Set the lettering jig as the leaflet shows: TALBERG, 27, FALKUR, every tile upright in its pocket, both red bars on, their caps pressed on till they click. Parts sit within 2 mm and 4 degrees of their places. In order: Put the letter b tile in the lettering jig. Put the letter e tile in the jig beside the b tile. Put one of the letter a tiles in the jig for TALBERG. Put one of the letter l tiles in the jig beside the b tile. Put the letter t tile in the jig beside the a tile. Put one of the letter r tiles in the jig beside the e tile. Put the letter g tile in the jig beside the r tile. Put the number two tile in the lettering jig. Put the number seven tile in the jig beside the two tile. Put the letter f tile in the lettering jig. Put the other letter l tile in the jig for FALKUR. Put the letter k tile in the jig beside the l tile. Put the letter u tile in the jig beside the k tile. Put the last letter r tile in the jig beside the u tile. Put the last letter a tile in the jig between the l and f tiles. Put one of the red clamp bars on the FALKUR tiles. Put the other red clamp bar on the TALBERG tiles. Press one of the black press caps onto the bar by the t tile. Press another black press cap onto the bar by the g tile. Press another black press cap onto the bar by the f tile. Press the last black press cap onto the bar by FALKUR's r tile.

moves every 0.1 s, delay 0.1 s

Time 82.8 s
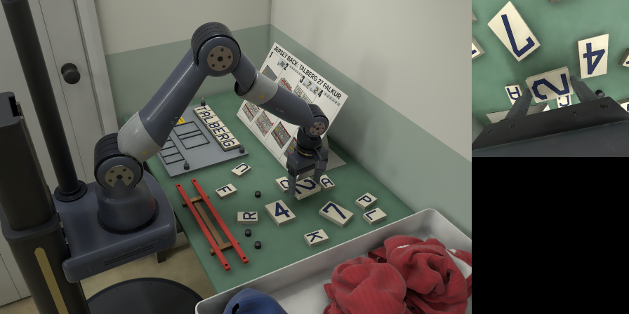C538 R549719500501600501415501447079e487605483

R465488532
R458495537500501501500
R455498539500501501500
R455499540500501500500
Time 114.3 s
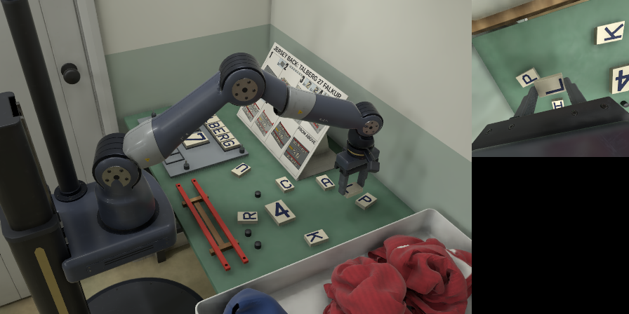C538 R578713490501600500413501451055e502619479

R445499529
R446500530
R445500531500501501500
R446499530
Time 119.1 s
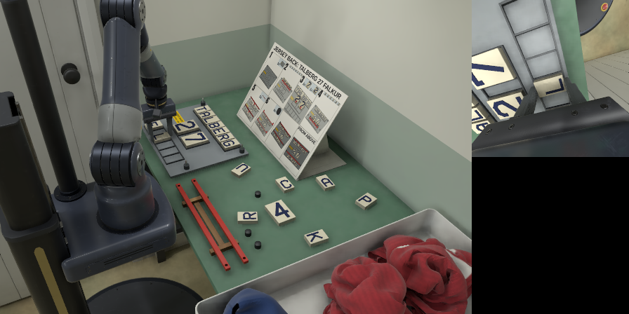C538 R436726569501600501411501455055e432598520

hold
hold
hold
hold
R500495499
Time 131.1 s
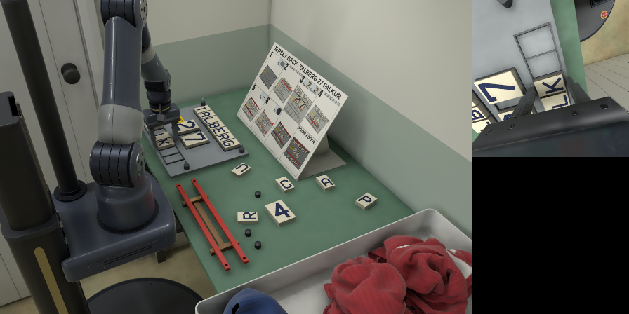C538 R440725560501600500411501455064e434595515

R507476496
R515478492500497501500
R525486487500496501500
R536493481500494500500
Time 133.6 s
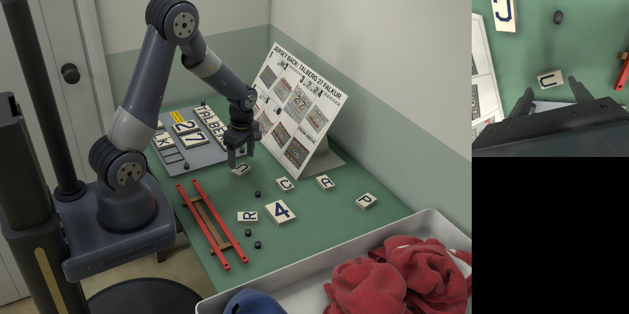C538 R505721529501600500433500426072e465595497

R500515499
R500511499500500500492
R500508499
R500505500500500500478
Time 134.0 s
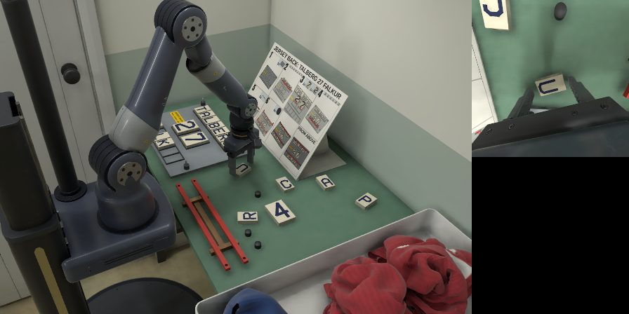C538 R505728529500600500433500426070e469598501

hold
hold
hold
R500499499
R500493499501500500490
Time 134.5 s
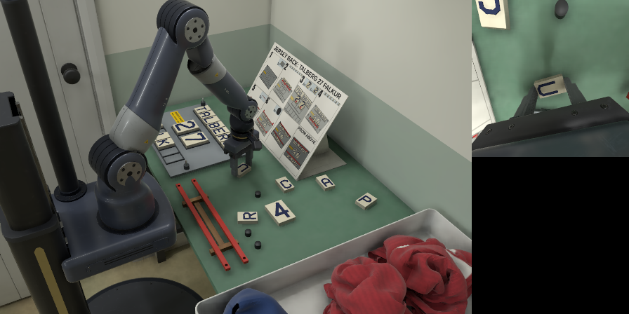C538 R505729529500600500433500426055e470599501

R499486499
R496475500500497500500
R493467502500492500500
R489469503500485500500
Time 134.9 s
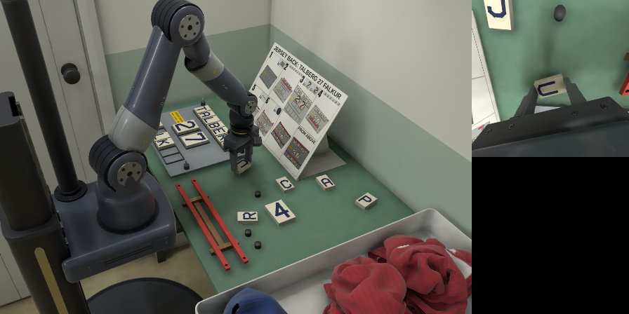C538 R504723529500600500434501424055e466595498

R483477505500478500500
R478488508500471500500
R474496510500466500500
R472499510500463500500
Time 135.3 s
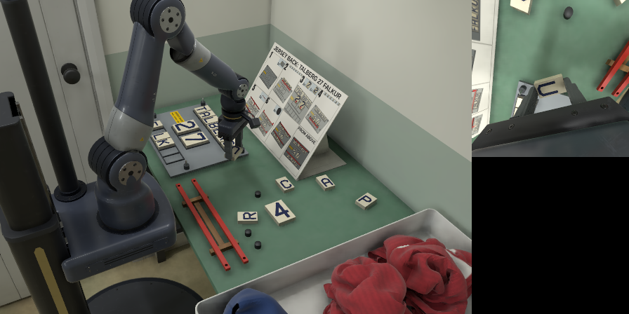C538 R497713532501600500462501408055e457590494

R472500510500463500500
R472500510500463501500
R472500510500463501500
R472500509500463500500
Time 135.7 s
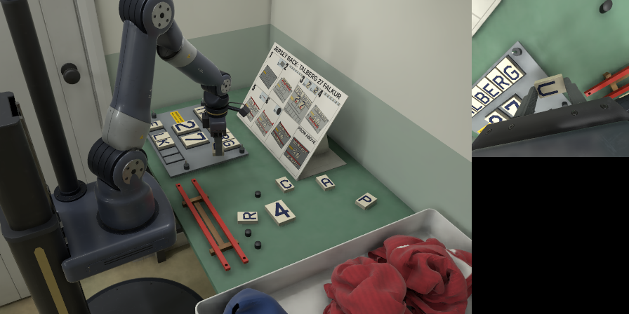C538 R485713536501600500518500402055e451589495

R472499510501462500500
R472499510501463500500
R473499509500463500500
R473499510500463501500
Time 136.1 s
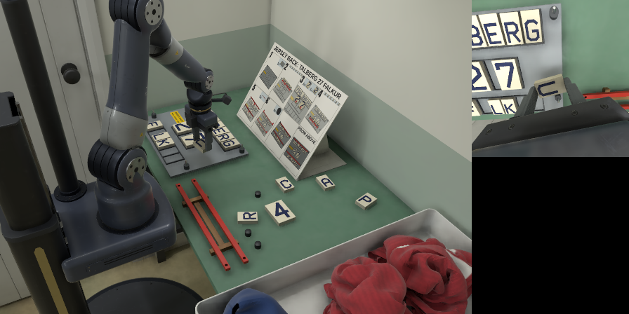C538 R472713541501600500569500427055e445588496

R472500510500463501500
R472500510500463500500
R472500510500463500500
R473500509500463500500
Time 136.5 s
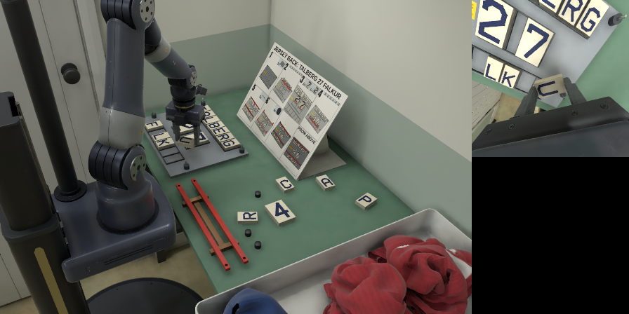C538 R460713546501600500597499477055e440587498

R474500509500465501500
R477504508500470501500
R482509506501475500500
R488513504501483500500
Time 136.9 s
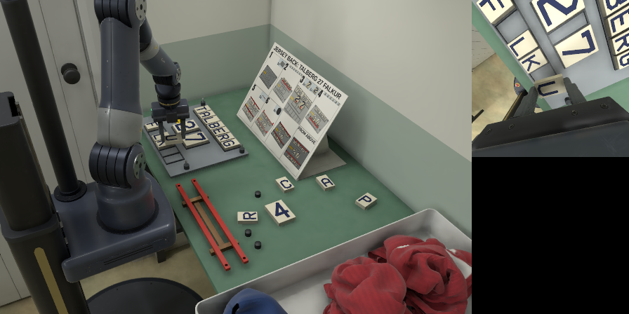C538 R448714550500600500596500529055e436588501

R493515502500491501500
R498513500500496501500
R500508499
R500503499
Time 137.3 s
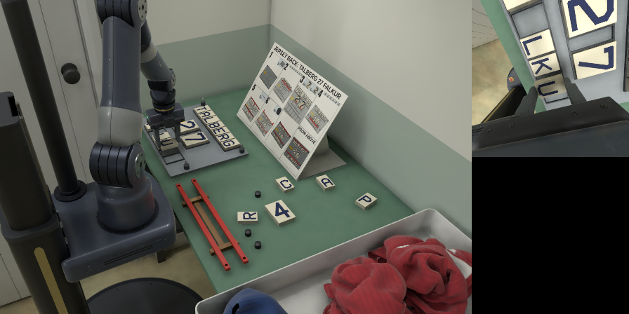C538 R445720551500600500589500546055e436590506

hold
hold
R501503499
R501506500
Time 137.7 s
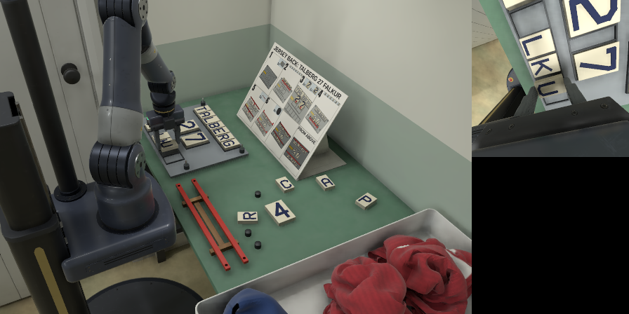C538 R445722551500600500589500546055e436591507

R500507500
R500507499
R500505499
R500504499
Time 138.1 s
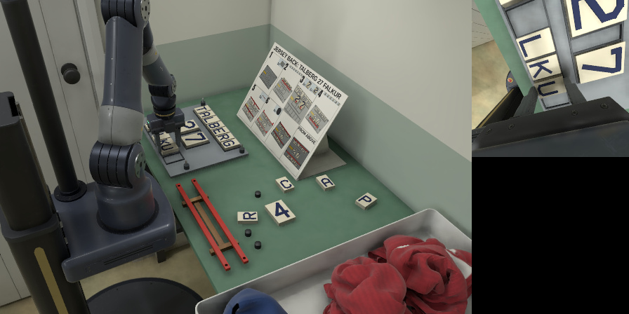C538 R445725552500600500589500546055e436592510

R500503499
R500503499500499500500
hold
hold
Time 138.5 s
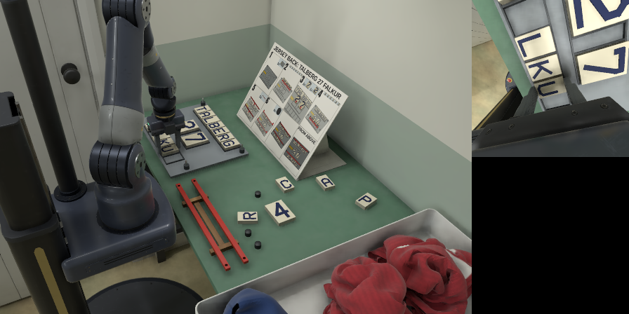C538 R445726551500600500589500546055e437593511

R500500500500500500514
R500500500500500500509
hold
hold
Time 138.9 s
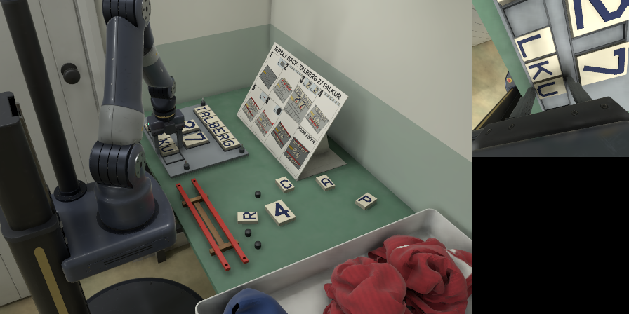C538 R445726552500600500589500546064e436593512

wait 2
R501498499
R500493499
R501486498501500500508
R504479495
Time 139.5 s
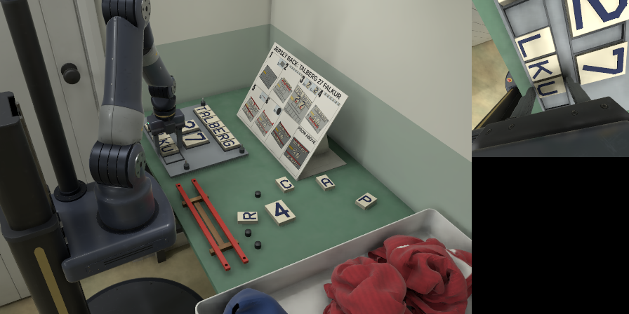C538 R445725552500600500589500546064e436593511

R508475490500502500500
R514481482500504500500
R522489474500504500500
R530496464500505500500
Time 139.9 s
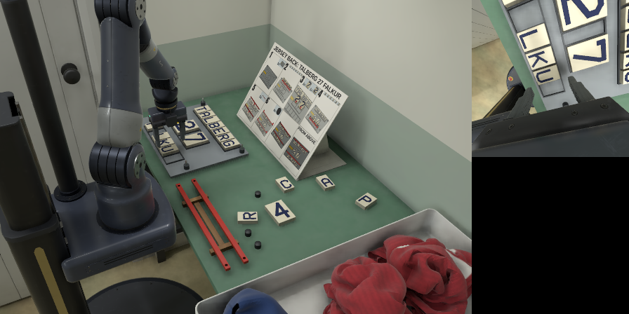C538 R448716547500600501590499543072e436588500

R535499458500507500500
R538500455500508500500
R538500454499508500500
R538500454499508499500
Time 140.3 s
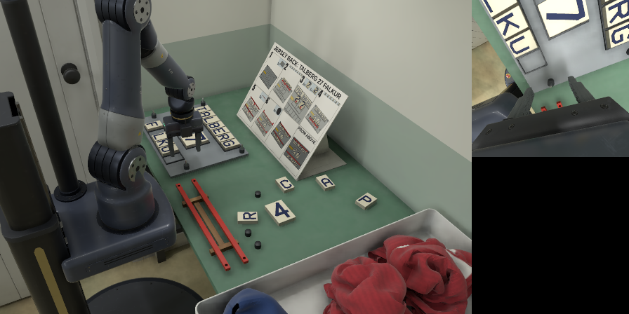C538 R463715530500600501594500534072e441585490

R539500453499508499500
R539500455500507499500
R539500454500507499500
R539500454499508499500
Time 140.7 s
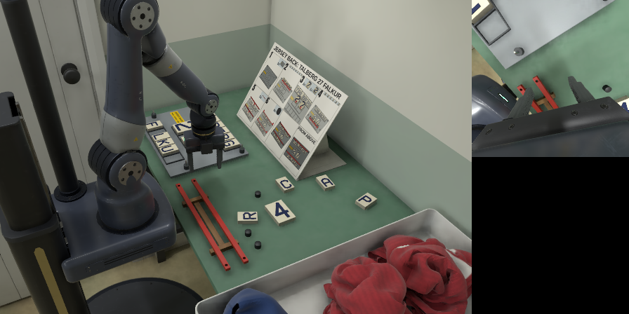C538 R480715511499600501597500523072e446584482

R539500454499508499500
R539500455499508499500
R537500457499507500500
R532500462499506500500
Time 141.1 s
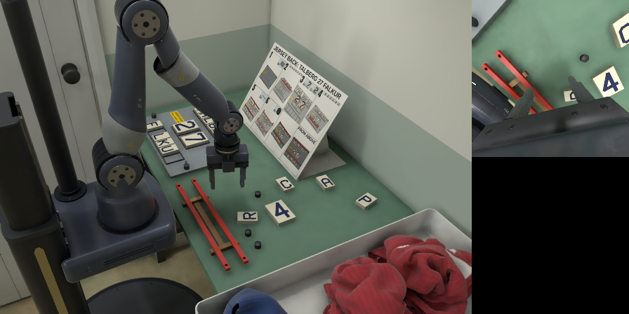C538 R497715491500600501599500511072e453585476

R526501470499505499500
R517505480499503499500
R510509489499502499500
R504509495
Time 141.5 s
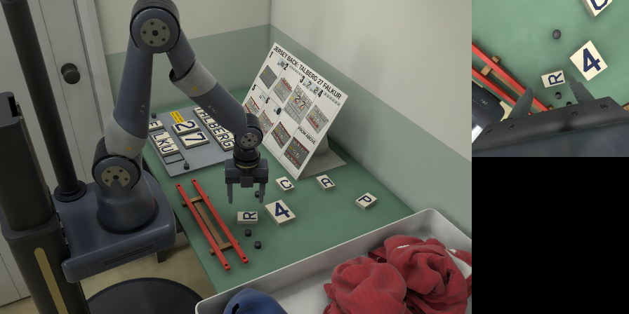C538 R508716478500600501600500504072e461587472

R501507498
R500504499500500500500
R500501500
hold
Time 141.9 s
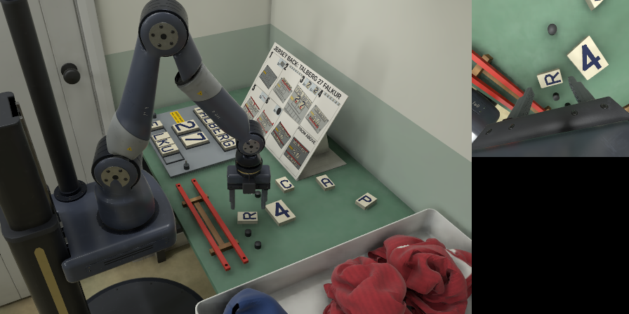C538 R509719476500600500600500503072e464589472

hold
hold
R500505500
R499510500
R499514500
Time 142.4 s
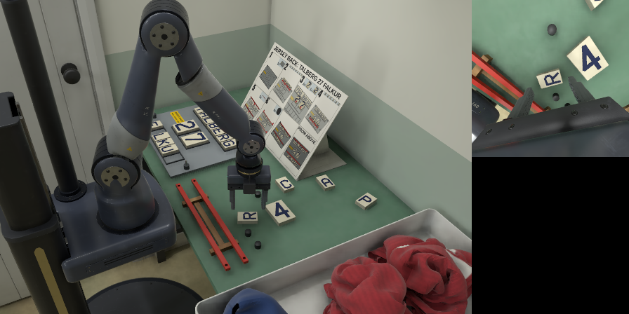C538 R509720476500600500600500503072e465589472

R499517500
R500516500
R500512499500500500492
R499508499
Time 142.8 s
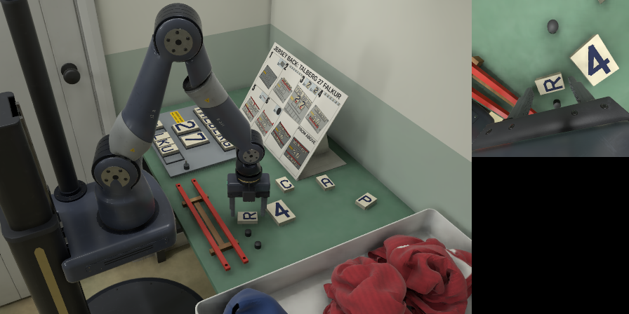C538 R509727477500600500600500503072e472592473

R499505500500500500477
hold
hold
hold
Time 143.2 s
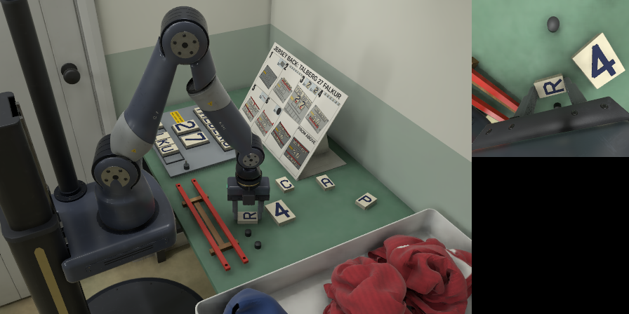C538 R509729477500600500600500503056e474594473

R500499499
R500494499500500500490
R499486500
R496474503500504500500
R493465507500509500500
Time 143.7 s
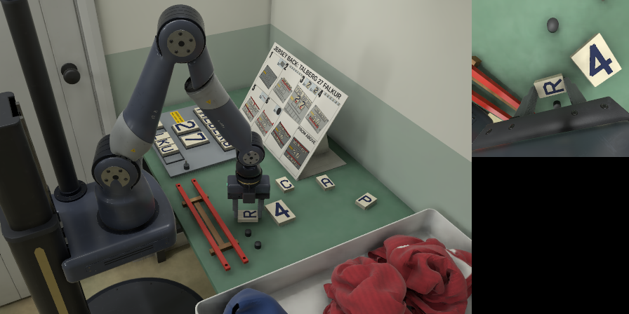C538 R509727477500600500600500503055e471592472

R487470514500516500500
R481480521500524500500
R475489527500532501500
R471496531501537501500
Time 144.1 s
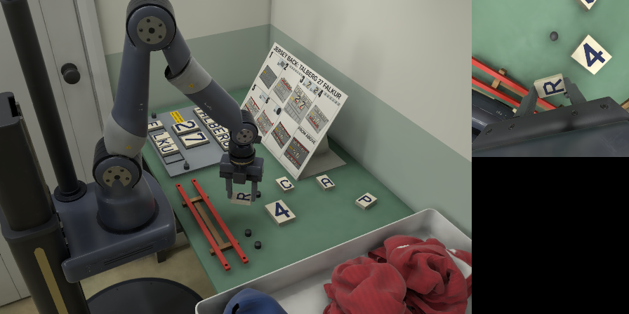C538 R503714482501600500598499479055e456586473

R470500533501539500500
R470500534501540501500
R470500534501540501500
R469500534500541501500
